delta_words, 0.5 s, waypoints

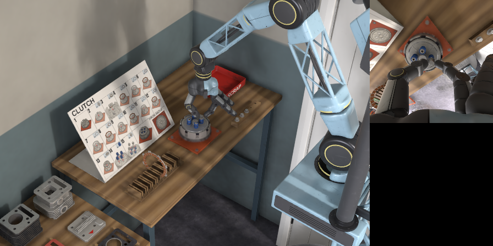R 78 1366 1676, -1 100 0, 99 1 13, 14, tips 0 -20 176, 30 124 157, 0 18 178, -30 122 159. Base. Camera 1486, 1 65 76, 100 -1 0

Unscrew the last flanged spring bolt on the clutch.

R down 6 cw 15 close 1t500500500i500500500m500500500r500503497 B500500500
